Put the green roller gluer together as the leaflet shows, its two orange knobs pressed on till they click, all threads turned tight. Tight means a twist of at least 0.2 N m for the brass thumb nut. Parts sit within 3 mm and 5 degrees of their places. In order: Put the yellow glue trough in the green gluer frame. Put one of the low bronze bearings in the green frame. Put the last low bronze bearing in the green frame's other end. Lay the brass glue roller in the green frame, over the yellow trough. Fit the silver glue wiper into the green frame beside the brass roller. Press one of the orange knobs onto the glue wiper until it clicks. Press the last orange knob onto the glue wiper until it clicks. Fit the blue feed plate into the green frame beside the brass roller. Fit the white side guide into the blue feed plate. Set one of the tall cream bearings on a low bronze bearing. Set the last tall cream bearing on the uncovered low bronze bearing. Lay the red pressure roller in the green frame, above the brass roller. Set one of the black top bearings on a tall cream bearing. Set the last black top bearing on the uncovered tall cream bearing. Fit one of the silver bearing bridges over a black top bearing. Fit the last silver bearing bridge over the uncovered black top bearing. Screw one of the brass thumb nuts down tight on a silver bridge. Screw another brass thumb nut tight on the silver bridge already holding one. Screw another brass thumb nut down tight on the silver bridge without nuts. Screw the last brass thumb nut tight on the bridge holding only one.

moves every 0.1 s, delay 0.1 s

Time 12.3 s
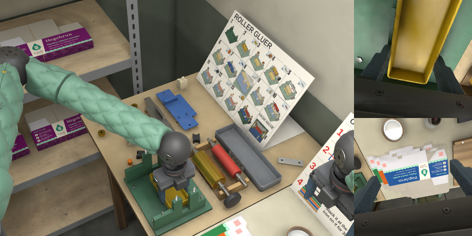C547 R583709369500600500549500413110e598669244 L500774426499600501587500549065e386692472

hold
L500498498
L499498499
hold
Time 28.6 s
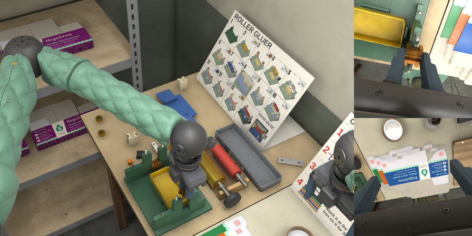C547 R583709369500600500549500413110e598669244 L508750412500600500549500413024e399684473

L499498499
hold
L500499499
L500501499
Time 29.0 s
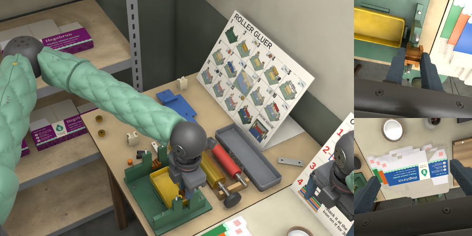C547 R583708369500600500549500413110e598669244 L508750412500600500549500413024e399684474

L499504499
L499506499
L500511499
L500515499
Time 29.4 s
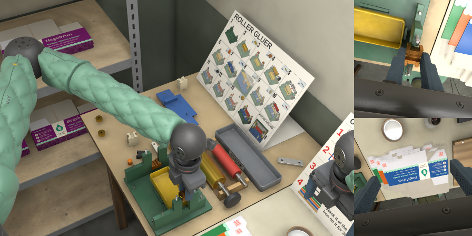C547 R583709369500600500549500413110e598669244 L508752412500600500549500413024e399685474

L500520499
L499523498
L499525499e507508500
L499524499e507507500
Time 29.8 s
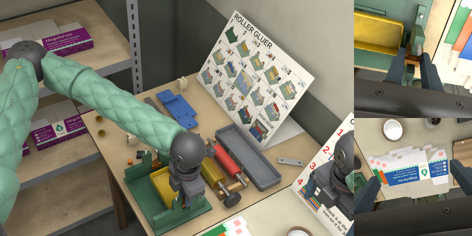C547 R583709369500600500549500413110e598669244 L508760412500600500549500413024e399689474

L500519498
L500514498
hold
L499500499
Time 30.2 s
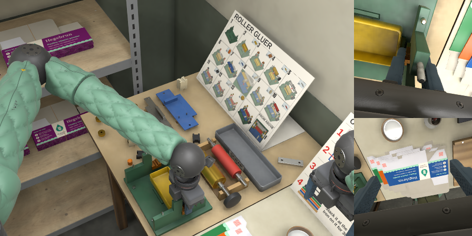C547 R583709369500600500549500413110e598669244 L508770412500600500549500413024e401691474

hold
hold
L499500499501500500510
L499500499501500500509
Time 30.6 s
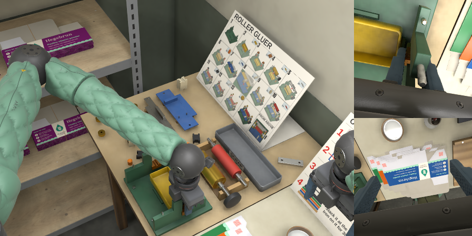C547 R583708369500600500549500413110e598669244 L508770412500600500549500413024e401691474

L500499499500500500500
hold
hold
hold
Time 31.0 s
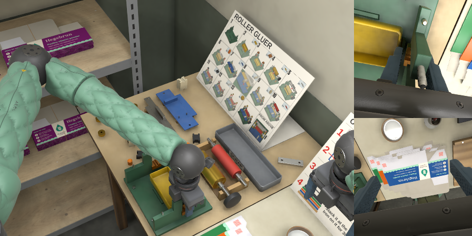C547 R583709369500600500549500413110e598669244 L508770412500600500549500413033e401691474

L499485498
L499470499
L500457499500501500500
Re500504505 L501450500500505500532e501483500
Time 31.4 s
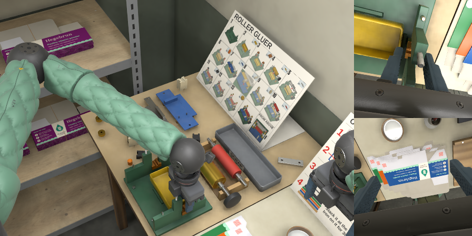C547 R583709369500600500549500413110e598669244 L508763412500600500549500413033e400690474

L504448506500514500500e501482500
L508452514500524500500e503484499
L512468523500531500500
L515485529500535500500
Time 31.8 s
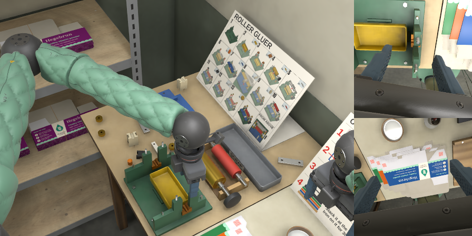C547 R583709369500600500549500413110e598669244 L510743416500600500526500403065e398682473

L518498534501538500500
L518509534501537500500
L518517534501537500500e511506501
L518521533500537500500e512506501
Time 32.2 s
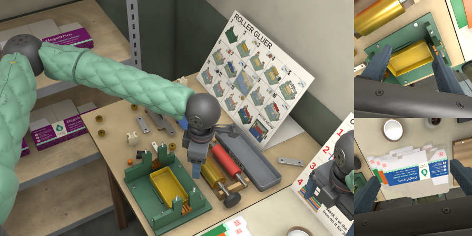C547 R583709369500600500549500413110e598669244 L518744431500600500472500404065e399683473

L518525532500537500500e514508501
L517529531501537499500e516510500
L514528526501535499500
L509525518501531499500
